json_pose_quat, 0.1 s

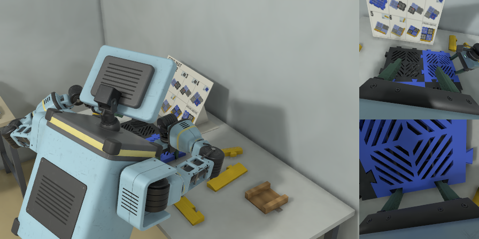R 496 92 814, 4 10 -99, 97 -25 1, 83. L 467 368 987, 74 -35 -57, -43 -90 0, 88. Base. Camera -652 -1029 1978, 64 58 -51, 66 -75 -3
{"right": {"position": [0.496, 0.092, 0.814], "rotation": [0.029, -0.788, -0.613, -0.048], "gripper": 0.083}, "left": {"position": [0.467, 0.368, 0.987], "rotation": [0.103, 0.864, -0.192, 0.453], "gripper": 0.088}, "base": [0.000, 0.000, 0.000]}

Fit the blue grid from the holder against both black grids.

{"right": {"rotation": [0.029, -0.788, -0.613, -0.049], "gripper": 0.093}}
